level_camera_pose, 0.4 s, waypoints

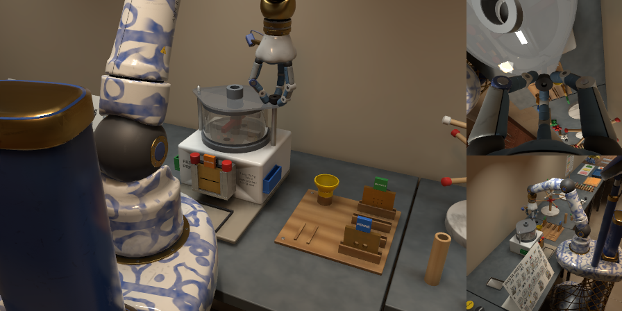R 89 395 992, -1 100 0, 99 1 13, 24, tips 0 -20 146, 16 10 144, -18 11 146. Base. Camera 654, -1 48 88, 100 2 0
R522599498499600500599501513024t500500500i500500500m500500500 B500500500

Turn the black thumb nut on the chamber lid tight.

R522599498499600500599501511009t500508496i494498497m510490494 B500500501
